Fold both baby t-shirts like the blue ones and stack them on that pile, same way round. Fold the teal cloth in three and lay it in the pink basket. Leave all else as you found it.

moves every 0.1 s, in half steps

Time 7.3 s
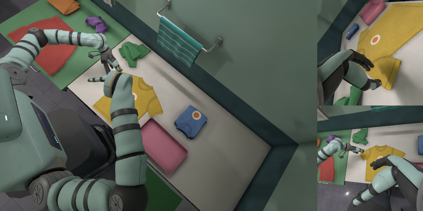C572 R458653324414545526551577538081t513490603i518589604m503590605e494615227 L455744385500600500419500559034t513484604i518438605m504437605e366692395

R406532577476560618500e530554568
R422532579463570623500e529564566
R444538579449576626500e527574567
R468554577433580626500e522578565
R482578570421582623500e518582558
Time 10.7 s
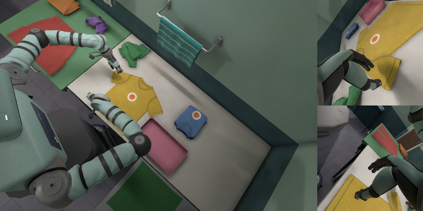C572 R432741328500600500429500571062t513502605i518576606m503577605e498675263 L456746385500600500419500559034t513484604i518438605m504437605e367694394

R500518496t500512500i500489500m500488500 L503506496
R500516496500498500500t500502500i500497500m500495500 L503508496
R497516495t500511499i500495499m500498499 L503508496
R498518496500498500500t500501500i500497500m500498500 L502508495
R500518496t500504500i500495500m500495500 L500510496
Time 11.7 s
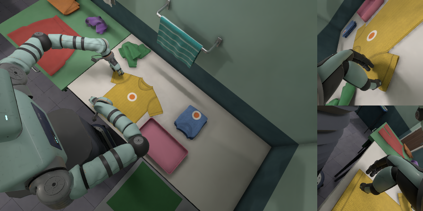C572 R432752328500600500427500568027t513521604i518559605m504562605e497683262 L457753385500600500419500559034t513484604i518438605m504437605e368698393

R498518496i500503500 L499512498
R499518498t500498500 L499512498
R501516497 L499510498
R500512496 L498508496
R498508496 L500506496
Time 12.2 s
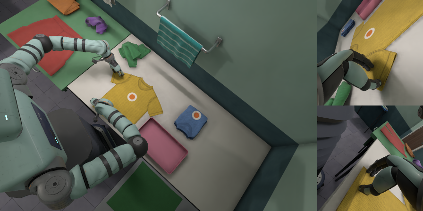C572 R432757328500600500427500568034t513516605i518562605m504563605e496687262 L457757385500600500419500559034t513484604i518438605m504437605e369700392

hold
L499498498
Li500499500
hold
Rt501503500i500498500m500498500 Lt500497500i500502500m500502500
Rt501505500i500496500m500496500 L499500498t500496500i500504500m500504500
Lt500496500
Rt500505500i500496500m500496500 Lt500496500i500504500m500504500
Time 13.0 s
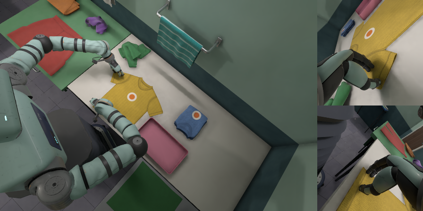C572 R432757327501600500427500568029t512518605i518559605m504560605e495687262 L457757384500600500419500559028t513481604i518441605m504440605e369700391

Rt500505500i500496500m500496500 Li500504500m500504500
Rt500505500i500496500m500496500 Lt500497500i500504500m500504500
Rt500505500i500496500m500496500 Lt500497500i500504500m500504500
Rt501506500i500496500m500496500 Lt500496500i500504500m500504500
Ri500496500m500496500 Li500504500m500504500
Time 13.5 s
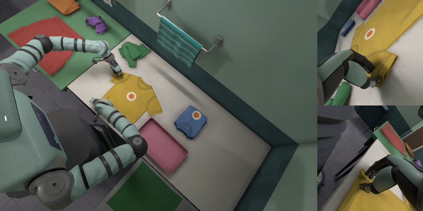C572 R432757327501600500427500568019t512522605i518554605m504554605e495687262 L457757384500600500419500559020t513478604i518446605m504446605e369700391

Rt501506499i500496500m500496500 Lt500496500i500505500m500504500
Rt501506499i500496500m500496500 Lt500496500i500505500m500504500
Rt500506500i500496500m500496500 Lt500496500i500505500m500504500
Ri500496500m500496500 Lt500496500i500505500m500504500
Rt500504500i500496500m500496500 Lt500496500i500505500m500504500
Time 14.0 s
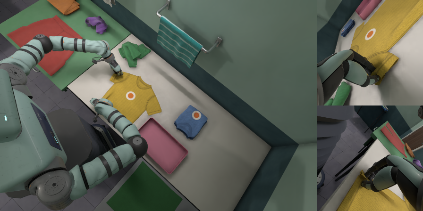C572 R432757327500600500427500568008t512528605i518548605m504548605e495687262 L457757384500600500419500559009t513473604i518452605m504452605e369700391

Rt500505500i500495500m500495500 Lt500496500i500505500m500504500
Rt500506500i500495500m500495500 Lt500496500i500506499m500504500
Rt500506500i500494500m500495500 Lt500495500i500506499m500504500
Rt501501500i500494499m500495500 Lt500495500i500505499m500505500
Rt501501499i500493498m500494500 Lt500494500i500505499m500505500
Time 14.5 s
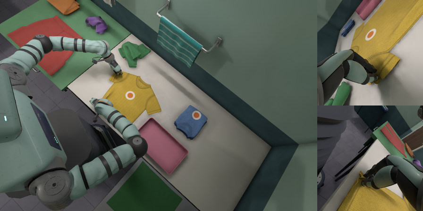C572 R432757327500600500427500568001t512530606i518543606m503543606e495687262 L457757384500600500419500558000t513470605i518457606m504457605e369700391

Rt501513496i499493497m500497498 Lt500499500m500505500
Rt503528489i498485493m501493495 Lt500489496i499507497m500503498
R501504497t505539480i497478488m501490493 Lt502474489i497516492m501508495
Rt506540477i497475486m501488492 Lt504462479i496523486m501511492
Ri497475485 Lt505459477i495525485m501511493
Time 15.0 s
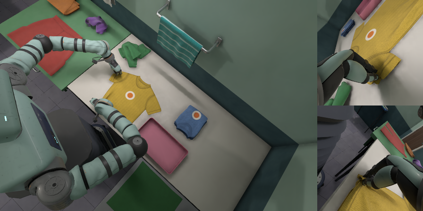C572 R432757327500600500427500568000t512532605i518542605m504542606e495687262 L457757384500600500419500559000t513469605i518459605m505460605e369700391

hold
hold
Li495526484
Lm502511493
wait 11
R502492499 L499490498
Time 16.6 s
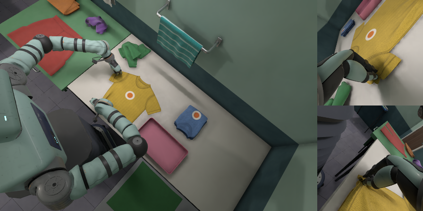C572 R432757327500600500427500568000t512532605i518542605m503541605e495687262 L457757384500600500419500559000t513468605i518459605m503461604e369700391

R500482500 L502478499
R498468501 L504464498
R498456501 L503454496
R498452501 L501450497
R496452502 L502452499
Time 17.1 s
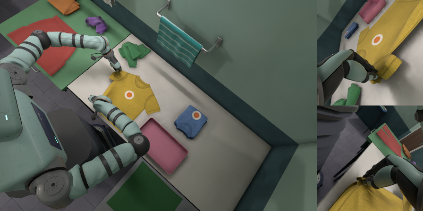C572 R432747329501600500427500568000t512532605i518542605m503541605e497680263 L458747385500600500419500559000t513468605i518459605m503461604e369695394

R494454505498502501500 L504452500
R493454508 L504452500
R493454508501504502500 L504454500500502500500
R491454509501506502500 L504454500
R489454510500506500500 L504454500
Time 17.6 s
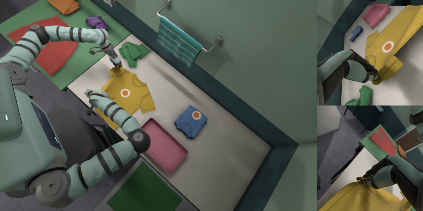C572 R430735332500600500429500571000t512532605i518542605m503541605e497672266 L460735385500600500419500559000t513468605i518459605m503461604e370689396

R489456510500506500500 L505454502500502500500
R488458512500506500500 L504456503
R487458515500508500500 L505456502500502500500
R487458515502508499500 L505458502500502500500
R486458513502508499500 L504460503500502500500
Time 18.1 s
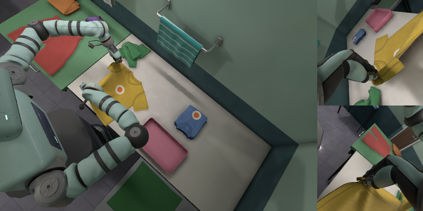C572 R427724336500600500434500575000t512533605i518542605m503541605e495663270 L461723387500600500421500561000t513468605i518459605m503461604e371683398

R487466510500506500500 L504468503
R492478506500504500500 L503476501
R495488503
hold
hold
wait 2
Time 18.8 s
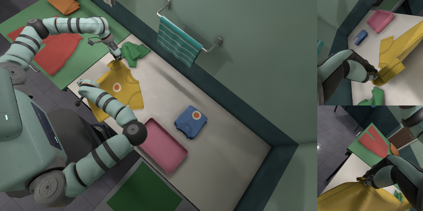C572 R426720338500600500436500577000t512533605i518542605m503541605e494660272 L462720387500600500421500561000t513468605i518459605m503461604e372681398

hold
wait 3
Re503520496
Re504540494
R499496498500502500500e502542495 L499494498
R496488502e498518501 L500486500
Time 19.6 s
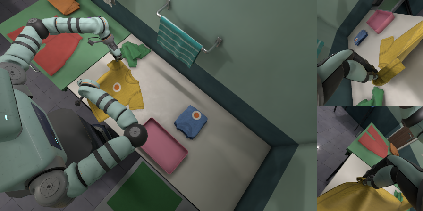C572 R426720338500600500437500578000t512533605i518542605m503541605e494666271 L462719388500600500421500561000t513468605i518459605m503461604e372681398

R494478507500502500500 L499476503500502500500
R491466513500502500500 L498466505
R488458517500504500500 L499458507
R486458518 L497456508
R486458518502504499500 L497458508
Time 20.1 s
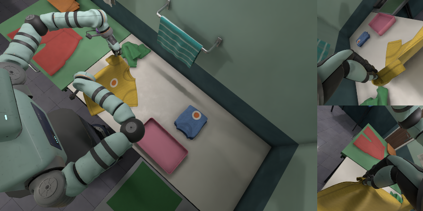C572 R423710343500600500439500579000t512533605i518542605m503541605e491660275 L461710390500600500421500562000t513468605i518459605m503461604e373676399

R489456519 L499456507
R488458517500504500500 L499456507
R489458519501504502500 L499456507
R489458519501504502500 L499458507
R488456517500504500500 L499458507
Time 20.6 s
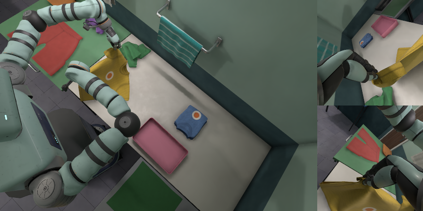C572 R420699349500600500442500581000t512533605i518542605m503541605e487652279 L461699393500600499421500562000t513468605i518459605m503461604e374670399

R486456518502504499500 L499456507
R488458517502504499500 L497456508
R488458517500504500500 L497456508502502499500
R488458517500504500500 L499456507
R489456519502504499500e476468511 L499458507
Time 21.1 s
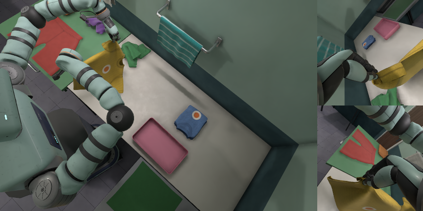C572 R416688354500600500445500584000t512533605i518542605m503541605e481645282 L461687396500600500422500562000t513468605i518459605m503461604e376665400

R488456517502504499500e475468512 L499458507
R486458518500504500500e476478511 L499456507
R486458518501504502500e478482510 L499456507
R488456517503504501500 L498456505
R488458517502504499500 L498458505
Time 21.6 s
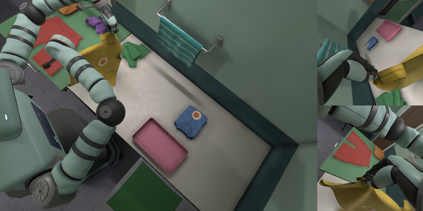C572 R413677360500600500448500586000t512533605i518542605m503541605e475637285 L461676399500600500422500562000t513468605i518459605m503461604e378659399

R489456519500504500500 L499456507
R489458519500504500500 L497456508
R487460515502504499500 L497460508
R492468511 L499468503
R494478507500502500500e485506511 L500476500
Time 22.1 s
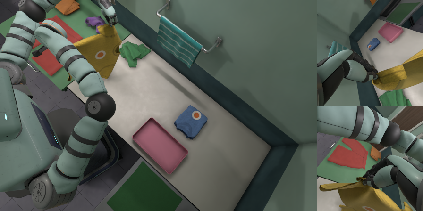C572 R410667365500600500451500587000t512533605i518542605m503541605e468632288 L461667401500600500422500562000t513468605i518459605m503461604e381654398

R496486502
L499494498
hold
hold
hold
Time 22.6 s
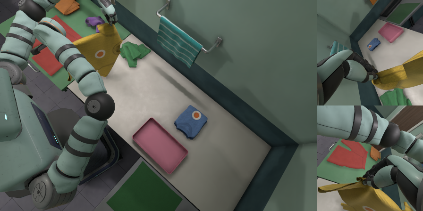C572 R410666366500600500451500587000t512533605i518542605m503541605e467633288 L461666402500600500422500562000t513468605i518459605m503461604e382653398

hold
hold
L499498494
hold
L498496496500502500500
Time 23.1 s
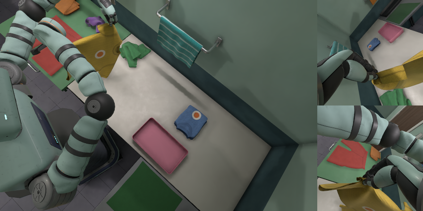C572 R410666366500600500451500587000t512533605i518542605m503541605e467633288 L461666401500600500422500562000t513468605i518459605m503461604e382653398

hold
hold
hold
hold
hold
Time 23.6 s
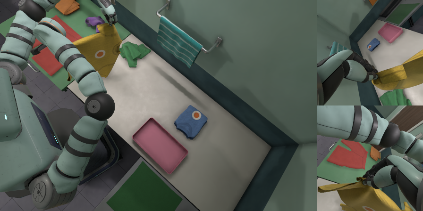C572 R410666366500600500451500587000t512533605i518542605m503541605e467633288 L461666401500600500422500563000t513468605i518459605m503461604e382653398

hold
R507502488 L507502488
R517508479500498500500 L516508477
R524514471 L525512468
R528518465500498500500 L531516463
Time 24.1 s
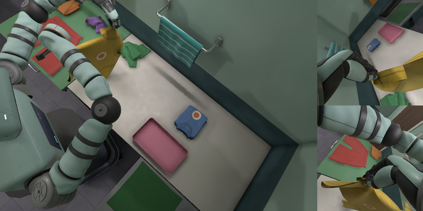C572 R414669361500600500450500587000t512533605i518542605m503541605e472634286 L465669397500600500422500563000t513468605i518459605m503461604e384654398

R531520463500496500500 L530520461
R530520464 L529522462
R528522465500498500500 L528522465
R526526466500496500500 L528524465
R527528468 L528526465
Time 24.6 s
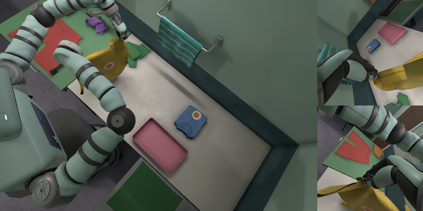C572 R422677352500600501447499585000t512533605i518542605m503541605e483639279 L473676387500600500422500563000t513468605i518459605m503461604e389659397

R527528468497496499500 L528528465
R525530468497496499500 L526530466
R525532468500496500500 L524530467
R523532469500496500500 L524532467
R523532469500496500500 L525534468
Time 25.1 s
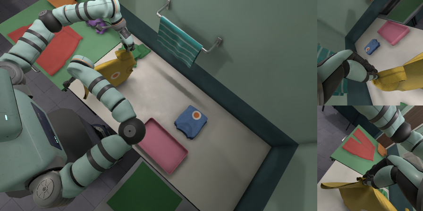C572 R429685345500600500445500583000t512533605i518542605m503541605e492646272 L480685380500600500422500563000t513468605i518459605m503461604e395664396

R523534469 L523534469
R521534470500496500500 L522534467
R522534472 L523532469
R522534472497496499500 L523534469
R521534470 L523534469
